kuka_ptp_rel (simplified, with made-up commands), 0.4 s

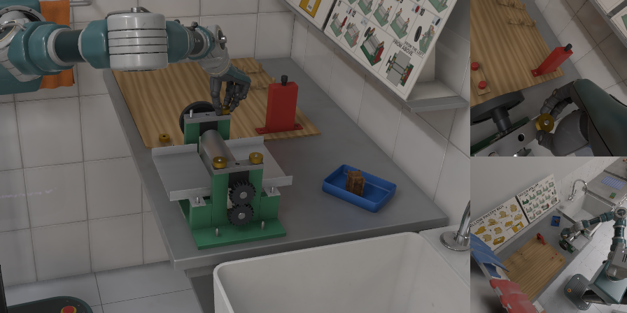R joints 127 57 -135 119 82 -37 33, 506 -149 1027, -2 1 -100, 85 53 -1, 20, tips 15 27 124, 24 63 125, 6 63 125, -10 42 56, -22 41 51. Torso joints 721. Base. Camera -19 -1477 1739, 33 79 -51, 93 -36 6

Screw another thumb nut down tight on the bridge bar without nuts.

PTP_REL {A1 -12.63, A2 -4.00, A3 16.56, A4 4.75, A5 -18.46, A6 -31.21, A7 47.95}
GRIP(5.9)
SET_torso({t1 0.8})
